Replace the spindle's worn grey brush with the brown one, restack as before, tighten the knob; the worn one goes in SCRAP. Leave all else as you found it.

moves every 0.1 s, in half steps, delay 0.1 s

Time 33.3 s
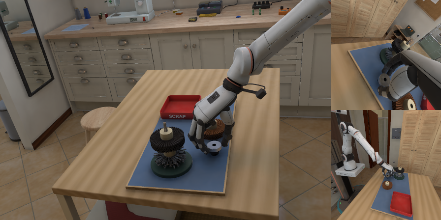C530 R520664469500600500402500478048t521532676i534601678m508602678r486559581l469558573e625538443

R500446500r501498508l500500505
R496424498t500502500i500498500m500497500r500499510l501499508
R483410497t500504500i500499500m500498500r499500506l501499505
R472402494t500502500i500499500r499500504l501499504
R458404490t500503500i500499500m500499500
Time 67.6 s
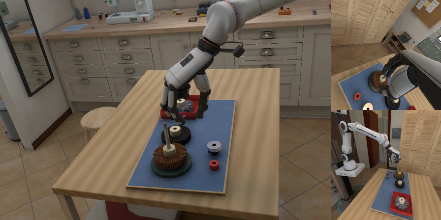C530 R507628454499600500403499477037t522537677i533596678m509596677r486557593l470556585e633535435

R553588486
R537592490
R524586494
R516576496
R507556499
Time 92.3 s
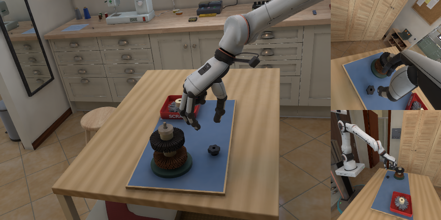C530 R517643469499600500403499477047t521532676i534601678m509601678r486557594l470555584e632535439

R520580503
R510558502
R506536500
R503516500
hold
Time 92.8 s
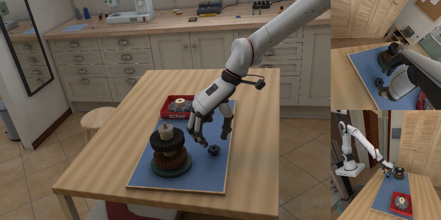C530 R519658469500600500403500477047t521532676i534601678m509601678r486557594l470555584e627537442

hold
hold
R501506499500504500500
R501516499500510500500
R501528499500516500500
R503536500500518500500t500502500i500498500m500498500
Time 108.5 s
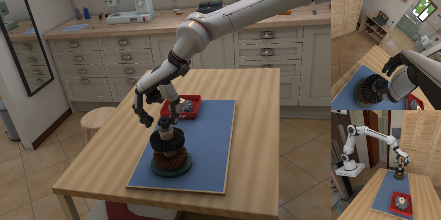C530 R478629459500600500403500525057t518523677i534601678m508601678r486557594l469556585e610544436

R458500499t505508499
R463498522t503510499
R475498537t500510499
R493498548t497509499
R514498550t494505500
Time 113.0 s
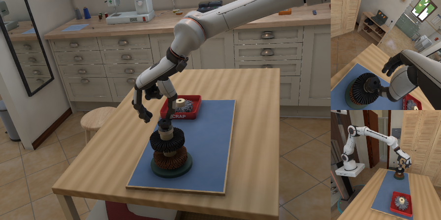C530 R481630468499600500403499525048t521531676i534601678m508601678r486557594l469556585e613543438

R504500460t501501500
hold
hold
hold
R507498499
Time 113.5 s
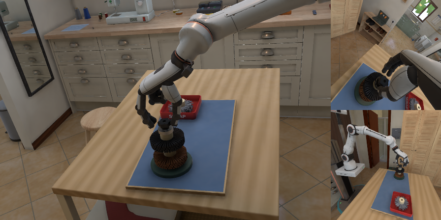C530 R482630461500600500403500525048t521531677i534601678m508601678r486557594l469556585e613542437

R510498499500496500500
R510498499500480500500
R506498500499462499500
R503498503499454499500
R503498503499450501500
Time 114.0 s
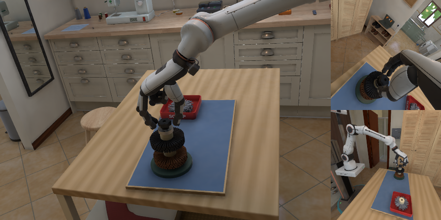C530 R483630461501600501400501506048t521531677i534601678m508601678r486557594l469556585e613543439

R504498502499448501500
R503498500497446500500
R501500501497440500500
R503500503497432500500
R503498503499426499500
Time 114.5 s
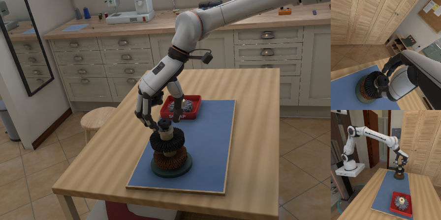C530 R483630461500600501411500455048t521531677i534601678m508601678r486557594l469556585e605550447

R503498503499424499500
R503500503497430497500
R503500503496458498500
hold
hold
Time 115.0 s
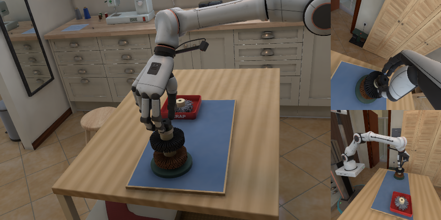C530 R483630461499600500447500415048t521531677i534601678m508601678r486557594l469556585e593563453

hold
R503500500t500504500i500496500m500497500
R504498499501498499500i500498500m500499500
R504498499t501513498i499494499m500495499r500501497l501500497
Rt500503500i500496500m500497500r499500500l501500500
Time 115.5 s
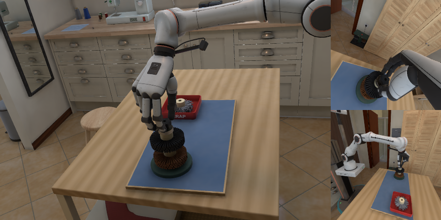C530 R484630461500600500447500415042t522535677i534599678m508599678r486557594l470556585e593563453

Rt499503500i500496500m500491500r500500501
Rt499496501i500497501m500502501
Ri500495500
Ri500495500
Rt501513497i499494498m500492498r500500498l500500498
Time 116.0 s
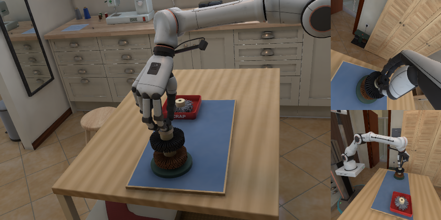C530 R484630461500600500447500415037t521537677i534593679m508598678r486557594l470556585e592563453

Rt502526493i498489496m500484495r500500496l500500496
Rt503535488i497483494m500481493r500500496l501500496
Rr500500496l501501496
Ri498483495m499483494r500500496l501501496
Rr499500496
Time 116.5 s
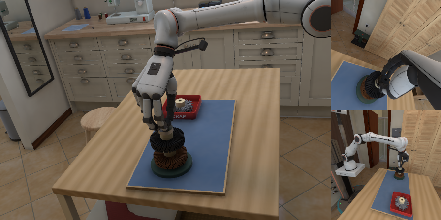C530 R484630461500600500447500415028t522543676i534591678m509594677r486557589l470556580e592563453

Rr499501496l500501497
Ri497486495r500501496l500501497
Rt502529490r500501496l500501497
R501496501500502500500t501528491i497487496m500484494r500501496l500501497
R500496500500518500500t501527491
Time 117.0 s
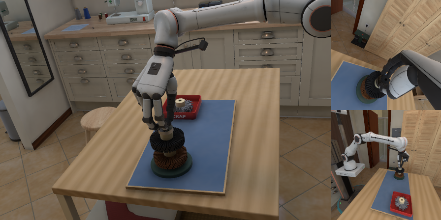C530 R484630461500600500447500415027t523543676i534590677m508594677r486558582l470558575e593563453

R500496500500536500500i498488496r499502498l500501498
R501496499501544501500m500485495
R501496499500544503500t500526491m500486495r499502499
R501496499500544503500
R500496500501544501500
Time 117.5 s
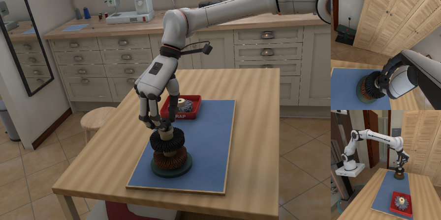C530 R484630461501600499422500438027t523543676i534590677m508594677r485560580l469559572e602552448

R500496500501544501500
R500496500501542501500
R500496500501542501500
R500496500501544501500
R500496500503544503500
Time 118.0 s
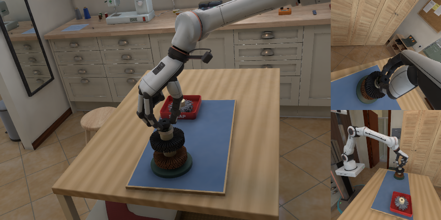C530 R483631461501600499403500474027t523543676i534590677m508594677r485560580l469559572e610545442

R500496500503544500500
R500496500503544500500
R499494501501544501500
R499494501501544501500
R499496501501544501500
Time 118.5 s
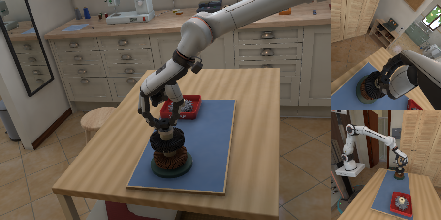C530 R483631461500600499401500515028t522543676i535589677m508594677r485560580l469559572e614542437

R500496500503544500500
R500494500501544499500t501528491i497489497m500485494r500501499
R500494503501546499500
R500494503503546500500
R501494504503546500500t505527491i498490497m499484494
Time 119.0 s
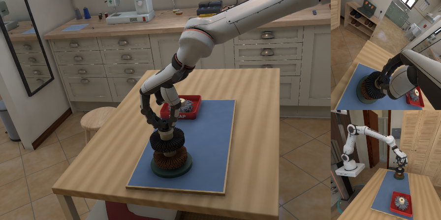C530 R482631460500600499416500554028t518542675i534588677m509595678r486561579l469559572e613543433

R503494506500546500500
R503494506500544500500t507526492i498492497
R503494506501544499500
R504494504501534499500t508526492
R504498502500486500500t509525493
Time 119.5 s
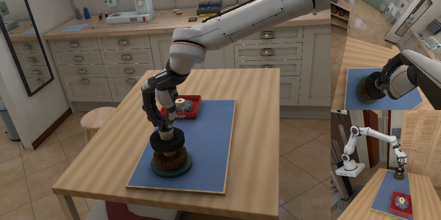C530 R482631460499600500442500582028t516542675i534588677m509595678r486561579l469559572e607546431

hold
Rt509526492
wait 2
Rt504514497i498495499m500491497
Rt500501500i500499500m500499500
Rt500499500i500501500m500501500
Rt500499500i500502500m500502500
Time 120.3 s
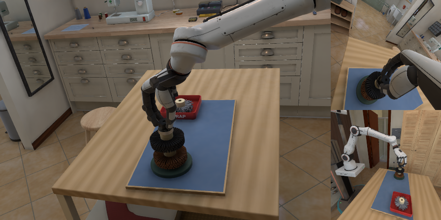C530 R482631461500600500435500576031t519540676i535590677m509596678r486561579l469559572e609545431

Rt501499500i500502500m500502500
Rt501498500i500503500m500502500
Rt501496500i500504500m500503500
Rm500501500
Ri500503500m500499500r500499501l500499501
Rt501499500r500499505l501498505
R503492500t501495500i499506500m500504499r500498505l500498504
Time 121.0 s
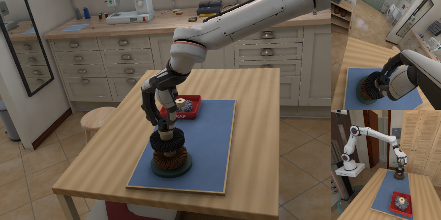C530 R482631461500600500435500576040t520536676i535596677m509598678r486560580l469559573e609545431

R503480500t501489501i499511501m500510500r500498510l501498508
R501464501t501486500i499515500m500514500l500499505
R501446501i500511500r500500505l501500504
R511436503r500500503l501500502
R525428506t500498500r500500503l501500502
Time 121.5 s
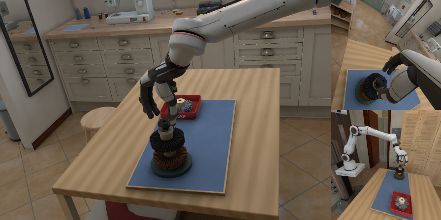C530 R482622461499600500435500576068t521522676i534612678m509612678r486558591l469556581e611543431

R537426510l500500502
R541426508l500500502
R535438508
R525456506l501499501
R514474503
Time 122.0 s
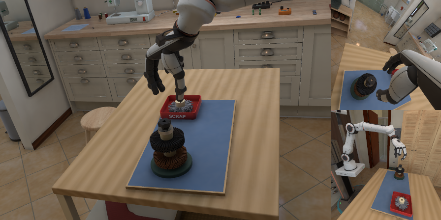C530 R491604463499600500435500576070t521521676i534612678m509613678r486558593l469556584e620539431

R507490502
hold
hold
hold
hold
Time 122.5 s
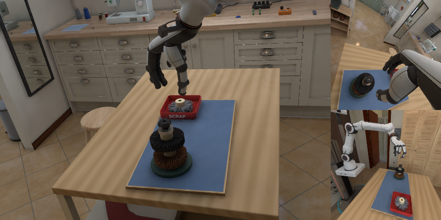C530 R492602463500600499435500576070t521521676i534612678m509613678r486557594l470555584e621539431

hold
hold
hold
hold
hold
